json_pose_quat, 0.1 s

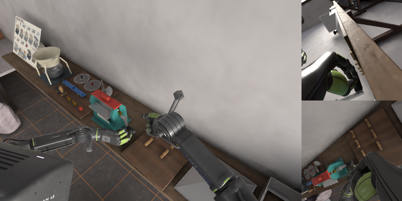R 463 159 263, -9 96 -27, 54 -18 -82, 0, tips 21 44 80, 17 48 125, 6 43 74, -10 40 67, -22 39 60. L 475 298 37, 96 -7 -25, 7 100 -3, 1, tips 16 -41 121, 23 -57 124, 6 -57 123, -10 -40 64, -21 -39 58. Camera 116 -229 837, 52 51 -68, 68 -73 -3
{"right": {"position": [0.463, 0.159, 0.263], "rotation": [0.588, -0.756, -0.254, -0.136], "gripper": 0.000, "thumb": [0.021, 0.044, 0.080], "index": [0.017, 0.048, 0.125], "middle": [0.006, 0.043, 0.074], "ring": [-0.010, 0.040, 0.067], "little": [-0.022, 0.039, 0.060]}, "left": {"position": [0.475, 0.298, 0.037], "rotation": [0.610, 0.018, 0.791, -0.031], "gripper": 0.001, "thumb": [0.016, -0.041, 0.121], "index": [0.023, -0.057, 0.124], "middle": [0.006, -0.057, 0.123], "ring": [-0.010, -0.040, 0.064], "little": [-0.021, -0.039, 0.058]}}

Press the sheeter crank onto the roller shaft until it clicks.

{"right": {"position": [0.464, 0.159, 0.263], "rotation": [0.588, -0.756, -0.255, -0.136], "thumb": [0.022, 0.045, 0.081], "index": [0.017, 0.049, 0.125], "middle": [0.007, 0.044, 0.075], "little": [-0.023, 0.038, 0.060]}, "left": {"rotation": [0.610, 0.017, 0.791, -0.031], "gripper": 0.014, "thumb": [0.015, -0.032, 0.124], "index": [0.023, -0.061, 0.125], "middle": [0.007, -0.062, 0.125], "ring": [-0.010, -0.040, 0.065], "little": [-0.021, -0.039, 0.059]}}
